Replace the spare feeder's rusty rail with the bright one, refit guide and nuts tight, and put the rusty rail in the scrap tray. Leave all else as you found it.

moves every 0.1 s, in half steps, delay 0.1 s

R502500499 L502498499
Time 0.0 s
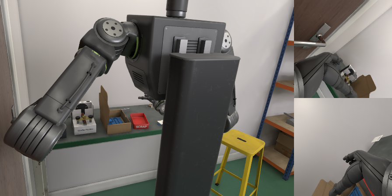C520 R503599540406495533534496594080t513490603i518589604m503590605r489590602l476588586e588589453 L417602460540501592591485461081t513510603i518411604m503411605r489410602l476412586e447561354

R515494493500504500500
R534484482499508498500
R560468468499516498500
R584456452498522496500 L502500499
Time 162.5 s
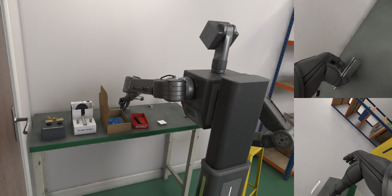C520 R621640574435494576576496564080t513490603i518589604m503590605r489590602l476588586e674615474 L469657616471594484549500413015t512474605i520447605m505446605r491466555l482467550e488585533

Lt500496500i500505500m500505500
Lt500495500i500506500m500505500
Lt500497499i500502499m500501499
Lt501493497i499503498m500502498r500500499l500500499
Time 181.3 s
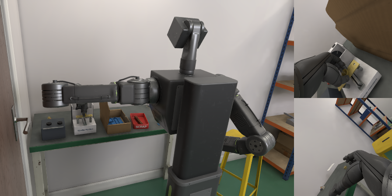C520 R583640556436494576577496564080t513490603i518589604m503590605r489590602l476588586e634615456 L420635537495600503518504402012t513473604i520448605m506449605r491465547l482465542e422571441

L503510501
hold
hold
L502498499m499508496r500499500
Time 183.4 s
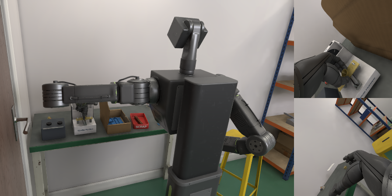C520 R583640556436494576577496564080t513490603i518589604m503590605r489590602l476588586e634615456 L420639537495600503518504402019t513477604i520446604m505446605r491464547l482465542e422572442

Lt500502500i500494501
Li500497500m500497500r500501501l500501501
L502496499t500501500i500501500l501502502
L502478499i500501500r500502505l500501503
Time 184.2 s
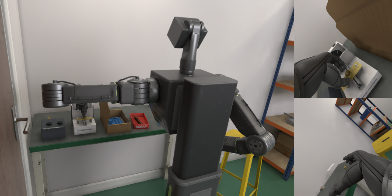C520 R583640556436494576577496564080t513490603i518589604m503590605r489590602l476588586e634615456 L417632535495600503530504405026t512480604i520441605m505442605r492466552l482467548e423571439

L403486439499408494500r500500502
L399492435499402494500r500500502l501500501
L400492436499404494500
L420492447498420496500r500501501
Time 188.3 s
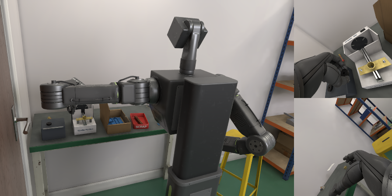C520 R583640556436494576577496564080t513490603i518589604m503590605r489590602l476588586e634615456 L411626530499600500554500416017t513475604i520447605m505445605r492467549l482467544e423570437

L601520561502578499500e487506548
L580528549502554499500e488504550
L549534530502518499500
L525534515502492499500
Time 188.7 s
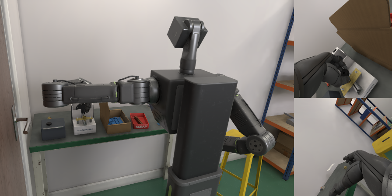C520 R583640556436494576577496564080t513490603i518589604m503590605r489590602l476588586e634615456 L427630540499600500514500401017t513475604i520447605m505445605r492466548l482466544e421571445

L508524503502482499500
hold
hold
hold
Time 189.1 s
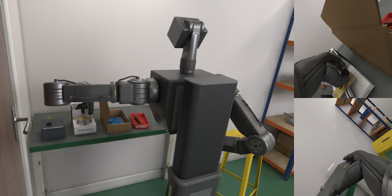C520 R583640556436494576577496564080t513490603i518589604m503590605r489590602l476588586e634615456 L429634541500600501521501402017t513475604i520447605m505445605r492466548l482466544e421572446

hold
Lt500484495r500499499l500499499
hold
hold
hold
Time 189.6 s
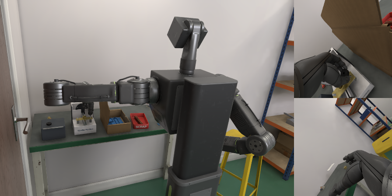C520 R583640556436494576577496564080t513490603i518589604m503590605r489590602l476588586e634615456 L429634541500600501521501402017t512475604i520447605m505445605r492465547l482465543e421572446

hold
L501500497498500501500
hold
hold
hold
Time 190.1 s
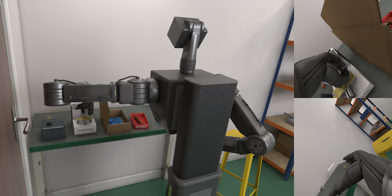C520 R583640556436494576577496564080t513490603i518589604m503590605r489590602l476588586e634615456 L428634541499600500521500402017t512475604i520447605m505445605r492465547l482465543e421572446

L505502496
L507506492
L507506492
L506506495
L504508498
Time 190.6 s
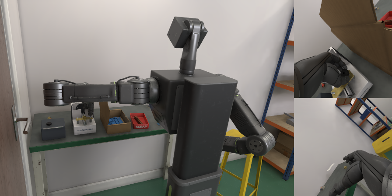C520 R583640556436494576577496564080t513490603i518589604m503590605r489590602l476588586e634615456 L429635540499600500521501402017t512475604i520447605m505445605r492465547l482465543e421572446

L502510499
L503508501
hold
hold
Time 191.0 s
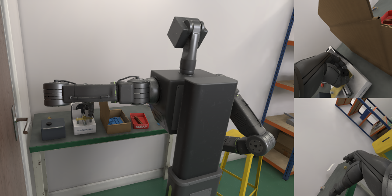C520 R583640556436494576577496564080t513490603i518589604m503590605r489590602l476588586e634615456 L429636540499600501521501402017t512475604i520447605m505445604r492465547l482465543e421572446

L500504500499500498500
hold
hold
hold
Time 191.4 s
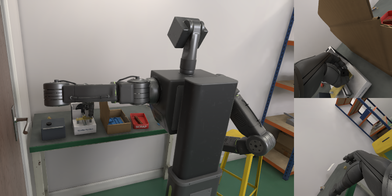C520 R583640556436494576577496564080t513490603i518589604m503590605r489590602l476588586e634615456 L429636540500600500521500402017t512475604i520447605m505445604r492465547l482465543e421572446

L502496499
L502490499
L502490499
hold
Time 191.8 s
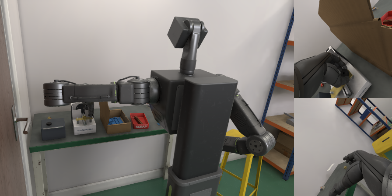C520 R583640556436495576577496564080t513490603i518589604m503590605r489590602l476588586e634615456 L429635540500600500521500402017t512475604i520447605m505445605r492465547l482465543e421572445

hold
hold
Lt502483495i498509498m500508498r499499500
hold
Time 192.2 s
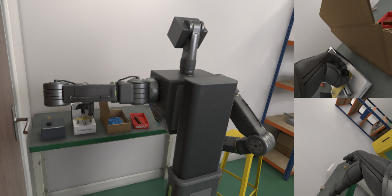C520 R583640556436494576577496564080t513490603i518589604m503590605r489590602l476588586e634615456 L429635540500600500521500402017t512475604i520447605m505445605r492465547l482465543e421572445

hold
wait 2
L501498502
L500500504
hold
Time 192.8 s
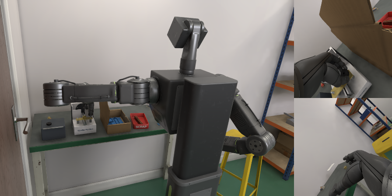C520 R583640556436494576577496564080t513490603i518589604m503590605r489590602l476588586e634615456 L429635540500600500521500402017t512475604i520447606m505444606r491464547l482465543e421572446

L501504502
L502506499
L502510499
L502508499
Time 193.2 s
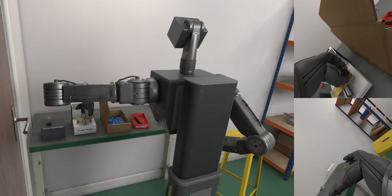C520 R583640556436494576577496564080t513490603i518589604m503590605r489590602l476588586e634615456 L429635541500600500521500402017t512475604i520447606m505444606r491464547l482465543e421572446

hold
hold
hold
L502500499t502485495i498509496
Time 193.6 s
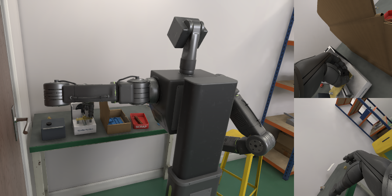C520 R583640556436494576577496564080t513490603i518589604m503590605r489590602l476588586e634615456 L429636540500600500521500402017t512475604i520447606m505444606r491464547l482465543e421573446

Lt502487496i498508497m501508497
L502502499500502500500t502488496i499507497m501507497
L502502499500504500500t501487496
L502504499500508500500t501484495i499509497m500508497
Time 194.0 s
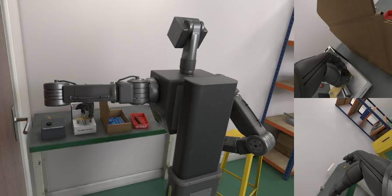C520 R583640556436495576577496564080t513490603i518589604m503590605r489590602l476588586e634615456 L429637541500600500520500402018t513476604i520447605m506444605r491464547l482465543e421573446

L502502499500518500500t500487496i499507498m499507498
L503502496498550501500t501485495i499508497m499508497
L500500496498582501500
L498500496500606500500t501485495
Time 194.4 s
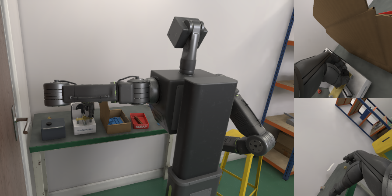C520 R583640556436494576577496564080t513490603i518589604m503590605r489590602l476588586e634615456 L429637540500600499496499400017t513474604i520447605m505444605r491464547l482465543e421572447

L496500497502618499500t501481494i498511497m500512496
L497498499502622499500t501477490i497514495m500514494
L497498499502624499500t501475490i497515495m499515494
L498500501501624497500t500477490i498515495m499514494e500516590
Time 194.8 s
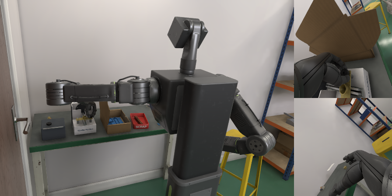C520 R583640556436494576577496564080t513490603i518589604m503590605r489590602l476588586e634615456 L429637540499600500426499433016t514473604i519446605m505444605r491464547l482465543e420575455

L498500501501622497500t500478491i498514495
L498498501499610498500t499480492m500513495e509504595
L501500502500594500500t498482493i498512496m500512495e510480592
L502500504500582500500t498483494i499511496m500511496e514442595
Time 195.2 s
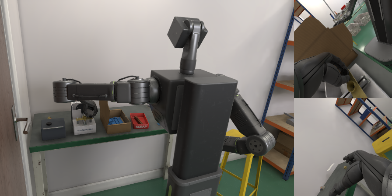C520 R583640556436494576577496564080t513490603i518589604m503590605r489590602l476588586e634615456 L429638540501600501401501490016t514474604i519447605m505445605r491464547l482465543e421576470

Re502500499 L499498503499560503500t498484494i499510497m500509496e517428583
L496498502499534503500i499508497m500508497
Lt497484494m500507497
Lt497484494i499509497m500509497
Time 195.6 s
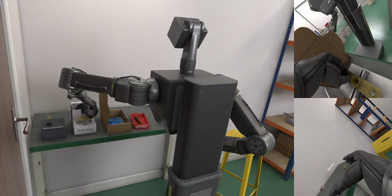C520 R583640556436494576577496564080t513490603i518589604m503590605r489590602l476588586e635615456 L428637541501600501401501510016t514474604i520446605m506445605r491464547l482465543e423567480

Lt498481493i498511496m499511496
L500498500t499480492i498513496m499512495
L501496502498494501500t499490497i499506498m500506498
L502494504498482501500t501500500i501500500m501500500
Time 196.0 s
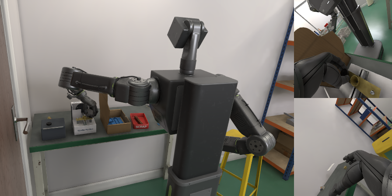C520 R583640556436494576577496564080t513490603i518589604m503590605r489590602l476588586e635615456 L428637540501600500400501509017t513474604i520446605m506444605r491464547l482465543e423567480

L504488503500450500500t500501500i500499500m501499500e490486460
L505484502501408502500t500502500i500498500m500499500e482490414
L504478500501376502500t499502500i499498500m500498500
L506476499500360500500t500502500i499498500
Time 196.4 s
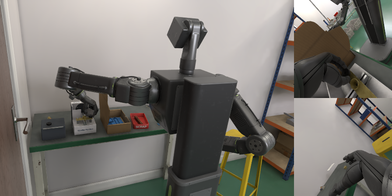C520 R583640556436495576577496564080t513490603i518589604m503590605r489590602l476588586e635615456 L428636541499600500406499467022t514477604i520443605m506442606r491464547l482465543e421565469

L506478499502362499500t500502500
L506486499502368499500t500503500r500500502l500500502
L504494500502376499500m499500500r500501503l500501503e503504426
L506502499502382499500t499502501i500499500r500502506l500502505e502516444
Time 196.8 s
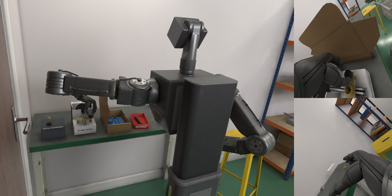C520 R583640556436494576577496564080t513490603i518589604m503590605r489590602l476588586e635615456 L429634541499600498458498409026t513479604i520442605m506441606r491464549l482466544e420564452

Re501500502 L505506502502388499500l500501503e503528463
L504510503504402500500r500500503
L499518503504424500500r500500502l501500501
L499518503504452500500r500500502l501500501
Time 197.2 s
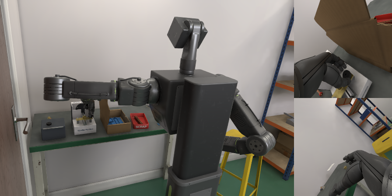C520 R583640556436494576577496564080t513490603i518589604m503590605r489590602l476588586e635615456 L429636541500600500520500402028t513481605i520441605m505441606r491466553l482467548e421568448

hold
L503504501501492502500l500500501
L502500499r500500501l500500501
Ll500500501
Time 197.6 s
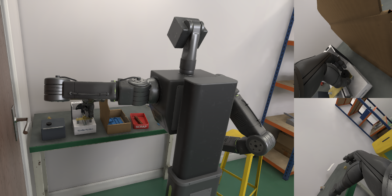C520 R583640556436494576577496564080t513490603i518589604m503590605r489590602l476588586e635615456 L429637541500600500526500403028t513481605i520441605m505441606r491466555l482467549e421569449

Lt500498500i500501500m500502500l501500501
L500498500500502500500t500494500i500505500m500506500
L499498498500504500500
L499498498500508500500t500498500i500505500l500500501
L501498497500512500500t500491497i500502499m500503498l500501500
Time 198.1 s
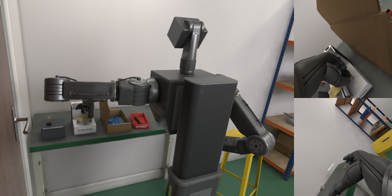C520 R583640556436494576577496564080t513490603i518589604m503590605r489590602l476588586e635615456 L429637541500600500524500403021t513478605i520445606m505445606r491466555l482467550e421569448

L502500499498534501500t501486495i499504498m500505497r500500497l500500498
L501500497497564499500t501485495i499504498m500506497
L502500499500592500500t501482494i499508497m500508496l501500498
L500498500500606500500m500509496r500500498l501499498
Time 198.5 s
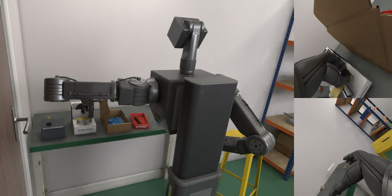C520 R583640556436494576577496564080t513490603i518589604m503590605r489590602l476588586e635615456 L429637540500600499493499400018t514475604i520445605m505445605r491466553l482467548e421569448

L501498502502614499500t501478492i499511497m500511495r500500498
L503496501502620499500t501476490i498512496m499512495r500500498l500500498
L503496501504624498500t500474489i498513496m499513495r500500498l500500498
L503496501502626499500t500475489r500500498
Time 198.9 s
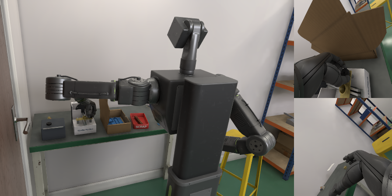C520 R583640556436494576577496564080t513490603i518589604m503590605r489590602l476588586e635615456 L428637541499600499438499421016t515474604i520445605m505446604r492466551l482467546e420570457

L504496503501622497500r500500498l500499498
L505498502499610498500
L505498502500596500500t499477491m501511495r500499498e513492593
L507498501498584501500t498479492i498511497m501510496l500499499e515462590
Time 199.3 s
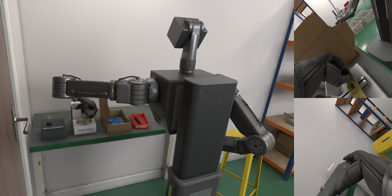C520 R583640556436495576577496564080t513490603i518589604m503590605r489590602l476588586e635615456 L428638541501600501401501485016t515474604i520446605m504447605r492466549l482466544e421572472

Re500500500 L504496500499558503500t498480492i498510497m501509496e515454570
Lt497481493i498509497m500508497r500499499
Lt497483494i499508497m500507497
Lt496484494i499507497m500506497r500499499
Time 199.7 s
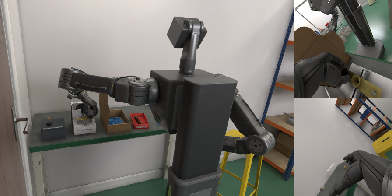C520 R583640556436495576577496564080t513490603i518589604m503590605r489590602l476588586e635615456 L429637541501600501401501510017t515475604i520445605m505446605r492465547l482465543e423567480

Li499507498
L504496500498498501500t498488497i499505499m500505498
L504494500498488501500t500496499i499502499m500502499
L504492500498472501500t501501500i499500500m499500500
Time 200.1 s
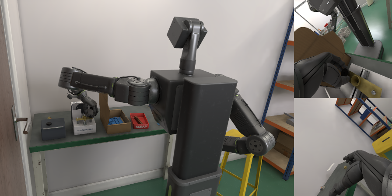C520 R583640556436495576577496564080t513490603i518589604m503590605r489590602l476588586e635615456 L429637541501600500400501509018t514476604i520445605m505446605r492464547l482465543e423567480

L504488500499434503500t501501500i500499500m500499500e486490442
L504482498499396503500t500501500i500498500m500498500e481492403
L505478496500368500500t500501500i500498500m500497500
L505478496502360499500t501502500i500497500m500497500
